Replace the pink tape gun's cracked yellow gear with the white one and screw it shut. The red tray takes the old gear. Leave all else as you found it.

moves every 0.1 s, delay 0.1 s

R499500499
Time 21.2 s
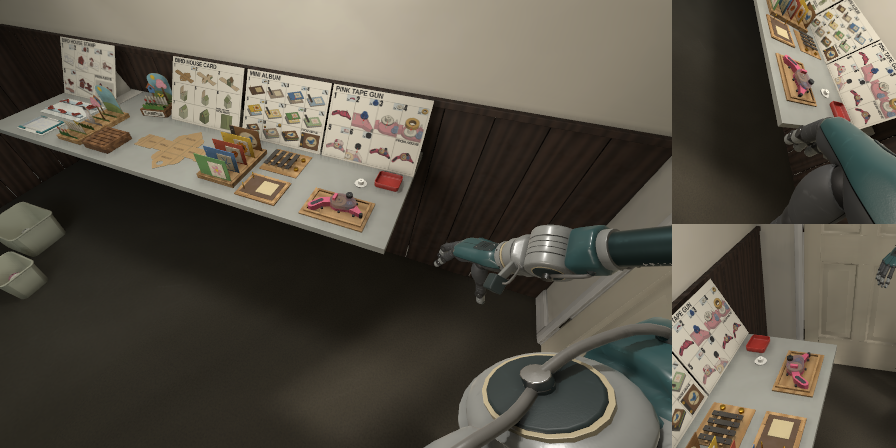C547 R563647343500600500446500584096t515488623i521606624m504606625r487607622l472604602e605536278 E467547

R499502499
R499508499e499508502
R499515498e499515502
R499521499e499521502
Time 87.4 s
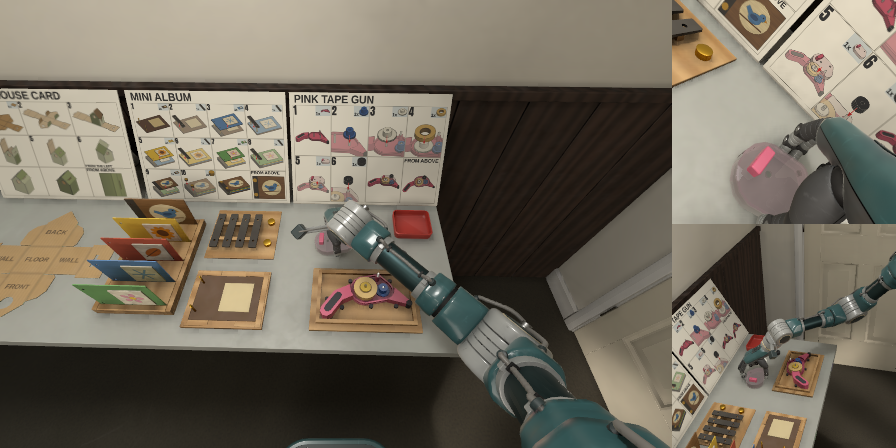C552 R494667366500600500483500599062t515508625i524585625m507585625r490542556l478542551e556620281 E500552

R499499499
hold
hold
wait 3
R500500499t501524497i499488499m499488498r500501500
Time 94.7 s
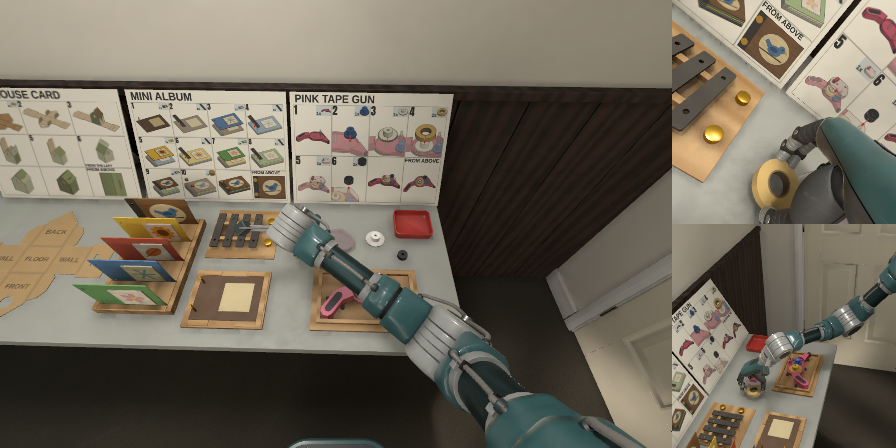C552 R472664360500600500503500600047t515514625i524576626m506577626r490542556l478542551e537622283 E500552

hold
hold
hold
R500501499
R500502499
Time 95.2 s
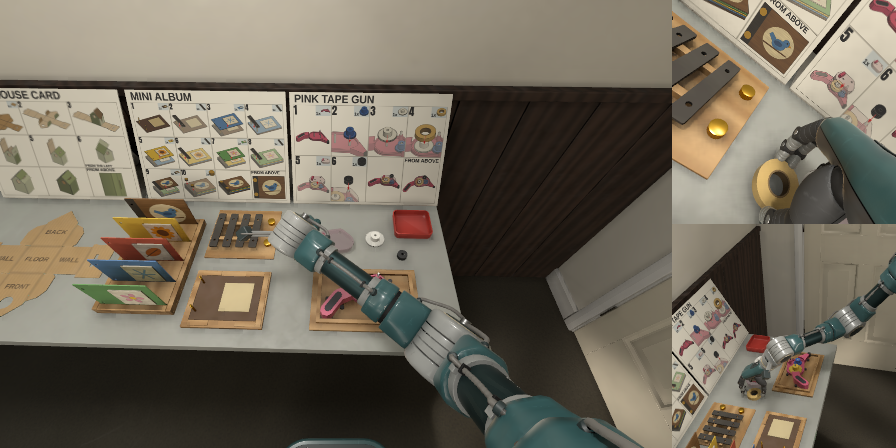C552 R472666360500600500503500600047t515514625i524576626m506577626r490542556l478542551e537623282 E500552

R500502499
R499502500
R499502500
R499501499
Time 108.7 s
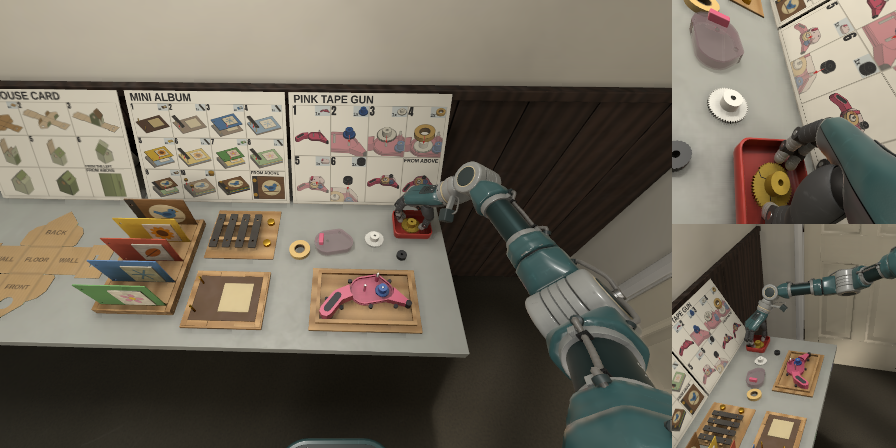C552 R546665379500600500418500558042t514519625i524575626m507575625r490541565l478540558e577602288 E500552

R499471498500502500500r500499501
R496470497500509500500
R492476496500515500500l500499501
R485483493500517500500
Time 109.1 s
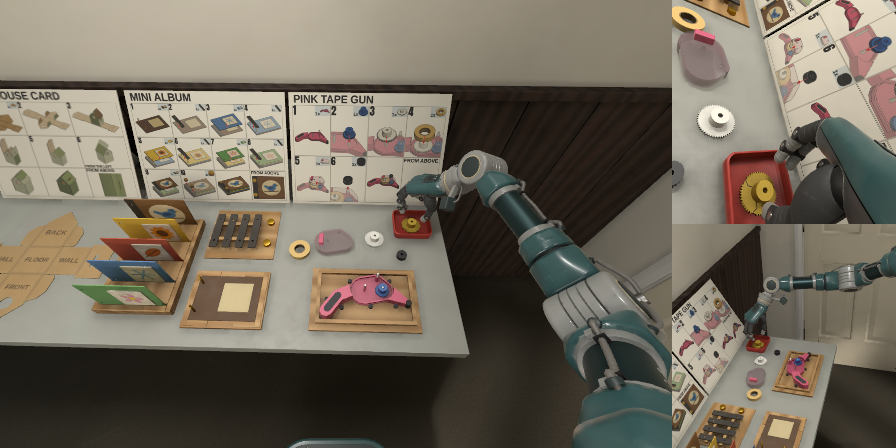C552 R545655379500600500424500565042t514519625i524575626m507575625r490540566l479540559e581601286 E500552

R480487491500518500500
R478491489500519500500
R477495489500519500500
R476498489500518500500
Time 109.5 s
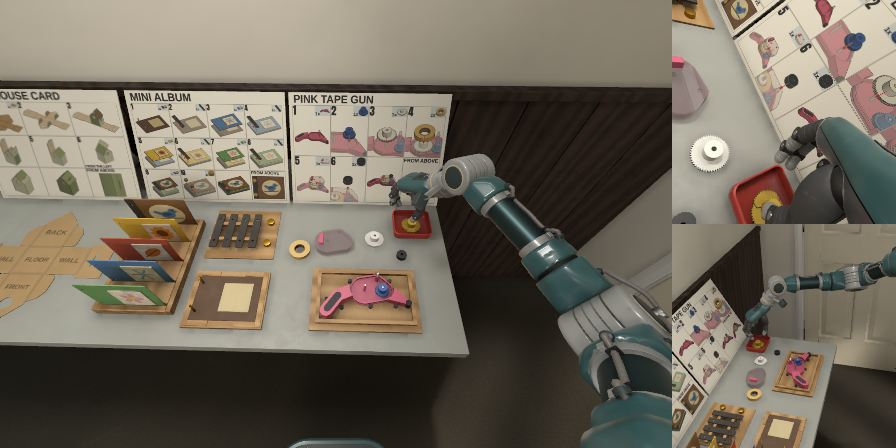C552 R538650375501600500444500583042t515519625i524575626m507575625r490540566l478539559e585602281 E500552

R476500489499518500500
R476502489499518500500
R477505489500518500500
R479509490500518500500
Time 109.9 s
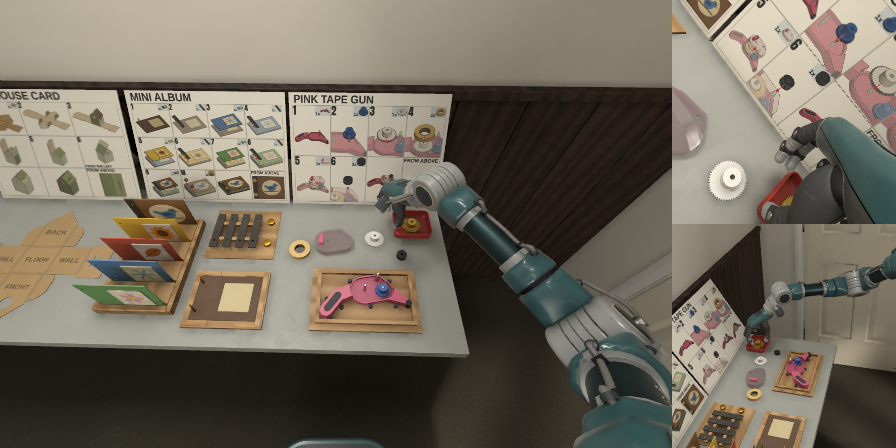C552 R528650371500600500468500595042t515519625i524575626m507575625r490540566l478539560e582606279 E500552

R482513491500519500500
R486518494500519500500
R491519496500516500500
R496512497500510500500
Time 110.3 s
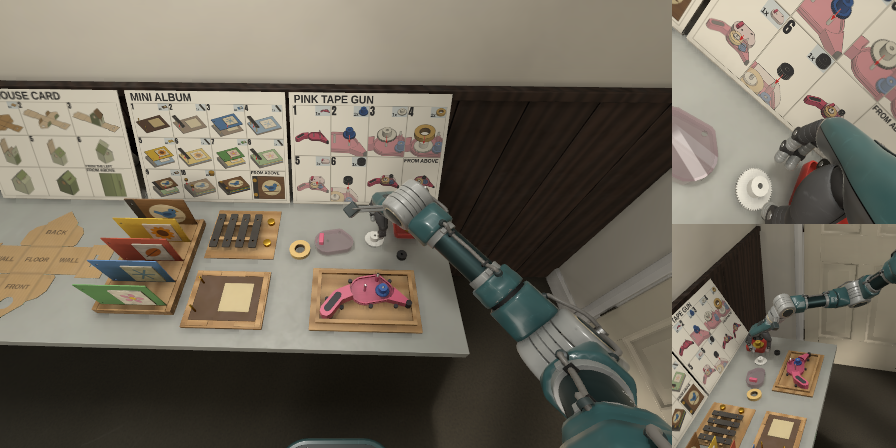C552 R522657368500600500495500600042t515519625i524575626m507575625r490540566l478539560e575613278 E500552

Re499500501
hold
hold
R498508501
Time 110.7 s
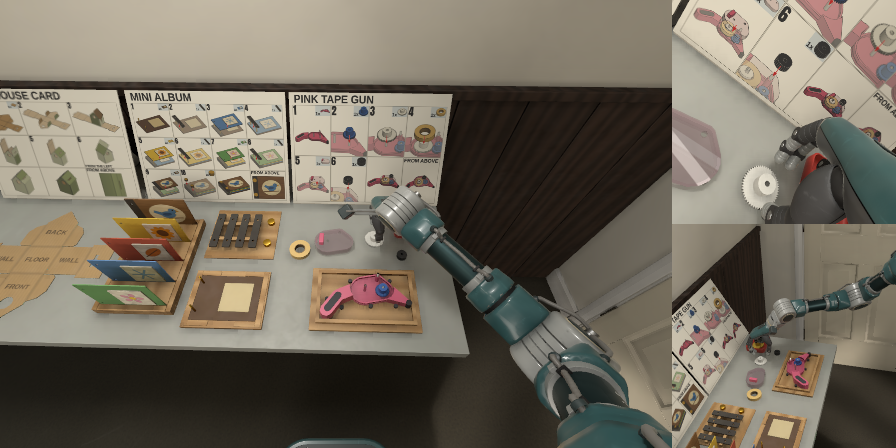C552 R521659368500600500501500600042t515519625i524575626m507575625r490540566l478539560e573615278 E500552

R498515502
R499518501
R500514499
R499508498
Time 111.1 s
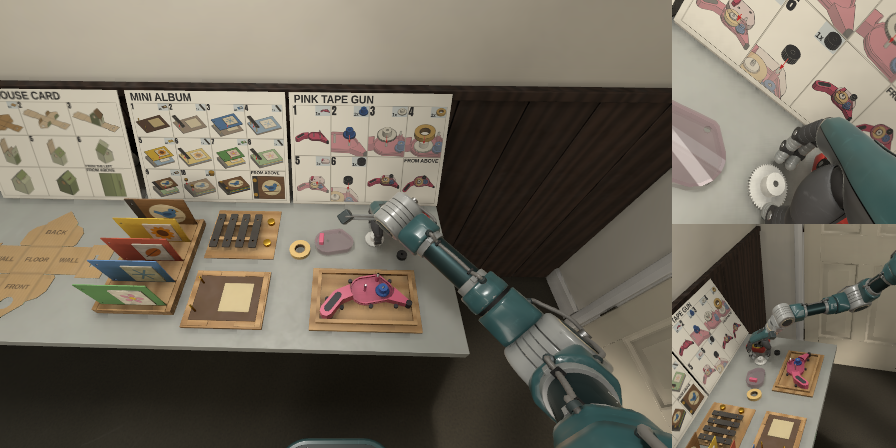C552 R521665369500600500501500600042t515519625i524575626m507575625r490540566l478539560e572616277 E500552

R499502499
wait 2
Rt500503500i500497500m499497500
Rt500506500i500494500m499495500
Rm500495500
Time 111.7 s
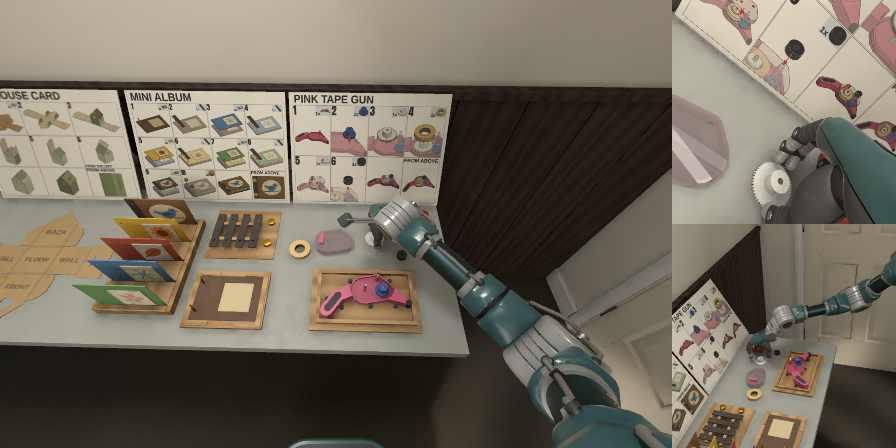C552 R521666369500600500501500600041t515519625i524575626m507575625r490540566l478539560e571617277 E500552

Rt500505500i500494500m500495500
Rt500505500i500494500m500495500
Rt500505500i500494500m500495500
Rt500505500i500494500m500495500
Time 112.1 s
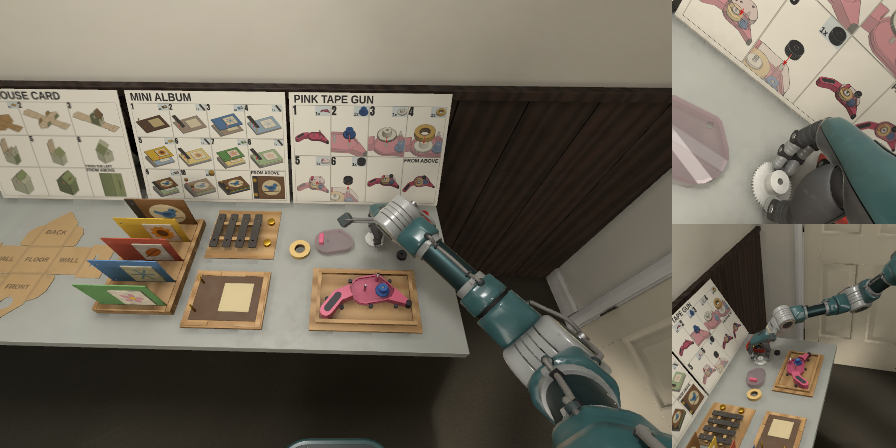C552 R521666369500600500501500600027t515526625i524567626m506568625r490540566l478539560e571617277 E500552

Rt500505500i500494500m500495500
Rt500500499i500499500m500495500
Rm500495500
Rm500495500
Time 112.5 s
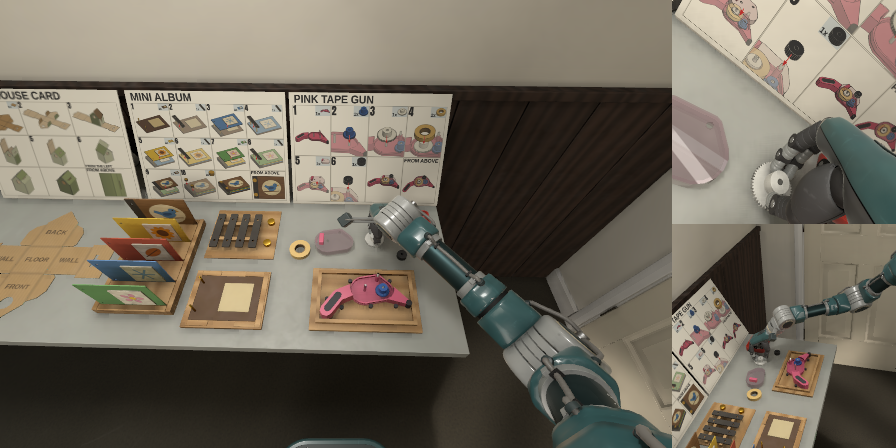C552 R521666369500600500501500600019t515529625i524562626m506562626r490540566l478539560e571617277 E500552

Rt501507499i499495499m500499499
Rt501512498i499493498m500499498r500500497l501501498
Rt501509499i499495499m500500499
Rm500498499r500500497l501501497
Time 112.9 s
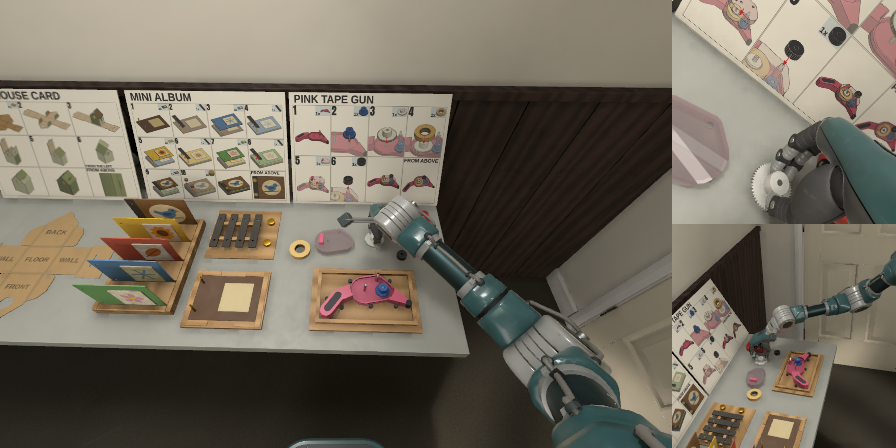C552 R521666369500600500501500600017t515529624i524561626m506561625r490540566l478539559e571617277 E500552

R499497499t501509498i499494499m500497499r500500497
R499487499i499494498r500500497l500500498
R499475497r500500497l500500498
R497469490i499494498r500500497l500500498
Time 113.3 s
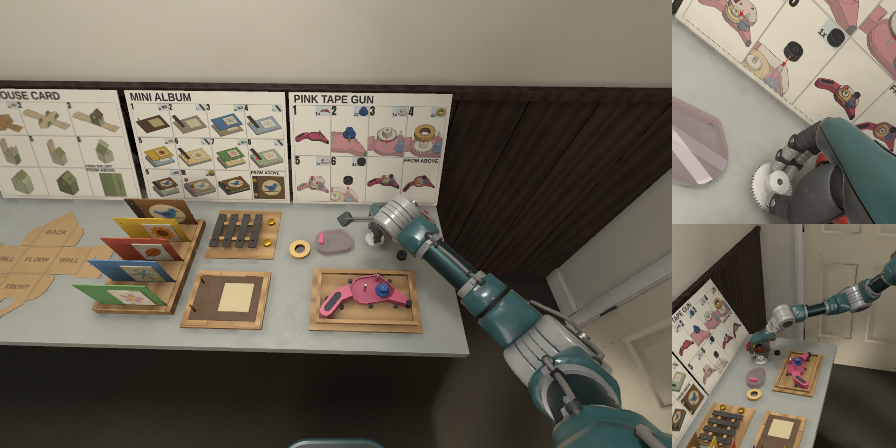C552 R521664369500600500501500600017t515530624i524562626m506561625r490540562l479540556e572616277 E500552

R495471481500500499500
R492477469t501510497r500501498l501501498
R489485460t501511497i499493498m500496498r500501498l500501498
R488492455500501500500t501512497i498492498m500495498l500501498e511504482
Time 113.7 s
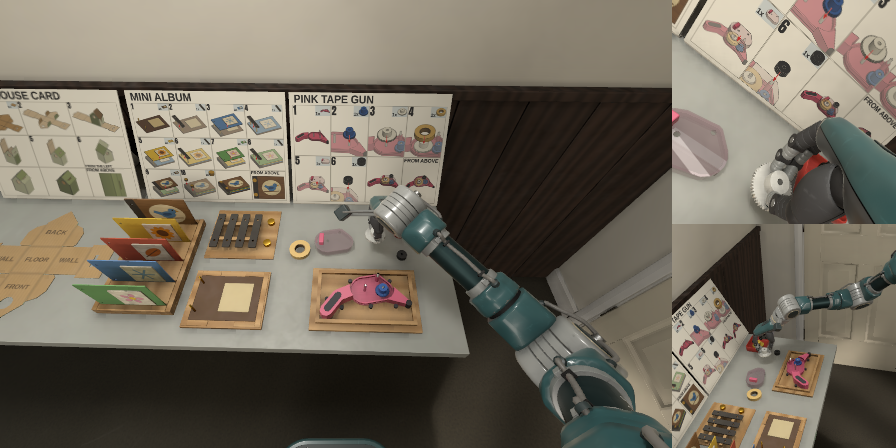C552 R519652361500600500501500600016t515530624i524562626m506561625r490540559l479540554e575615275 E500552

R488497453r500501498l500501498
R488499452
R488502454i499492497r500501499
R490506464
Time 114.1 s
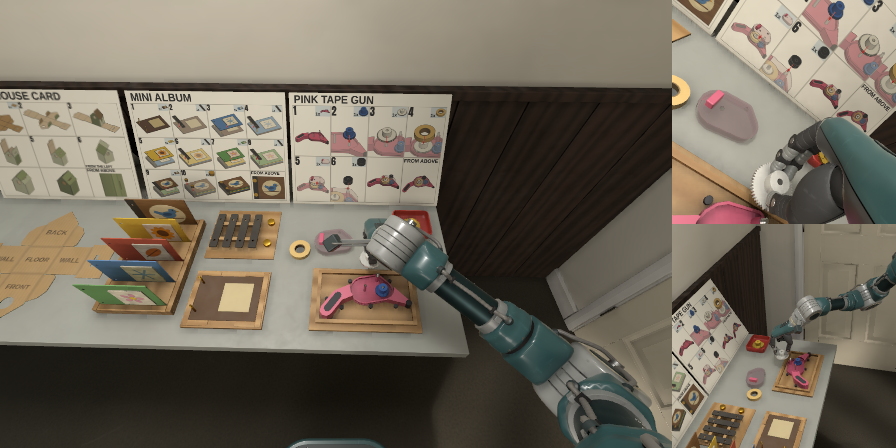C552 R514650342500600501502499600016t515530624i524561626m507561625r490541557l478542551e579618266 E500552

R493510476
R496508488r500502499
R498503496499501500500
R499500499
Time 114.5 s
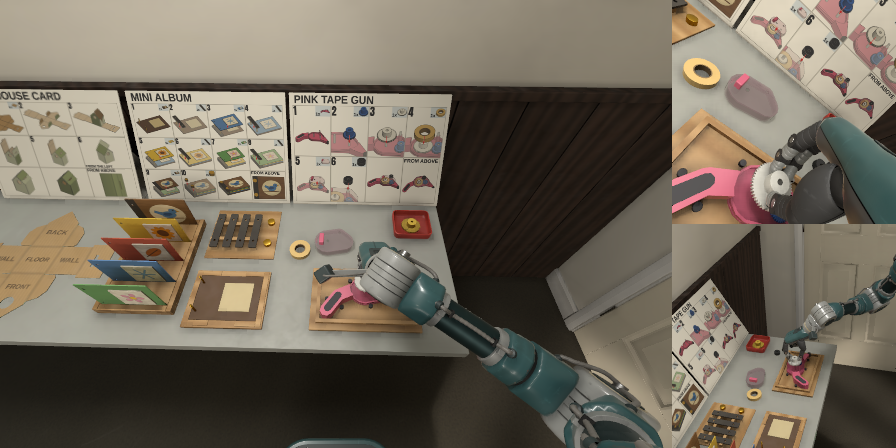C552 R512654331500600501502499600016t515530624i525561626m507561625r490542556l478542551e580621260 E500552

hold
hold
R500500499
R500501499
R500502499
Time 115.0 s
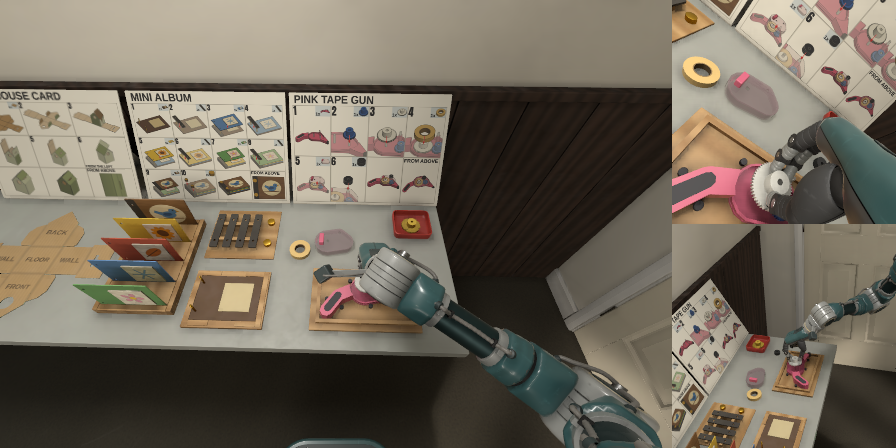C552 R512654331500600500503500600016t515530624i525561626m507561625r490543556l478542551e580621260 E500552

R500503499
R500504499
R499504499
R499505499
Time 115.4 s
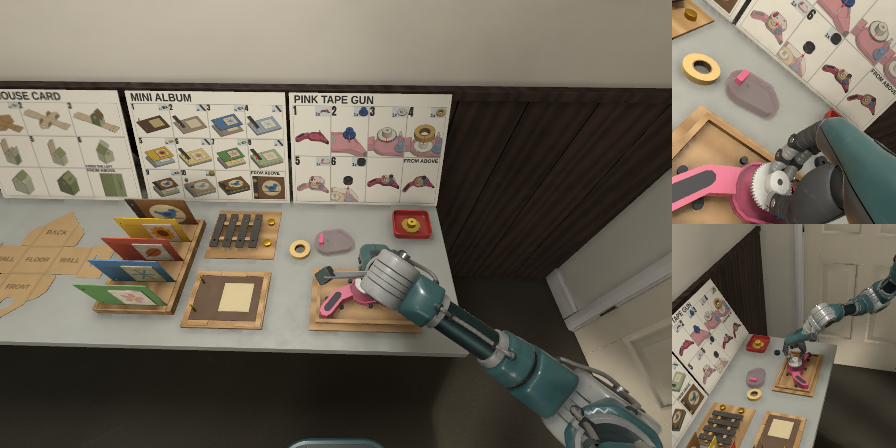C552 R512655331500600500503500600016t515530624i525561626m507561625r490543556l478542551e580621260 E500552

R499505499
R499505499
R499505499
R499505499
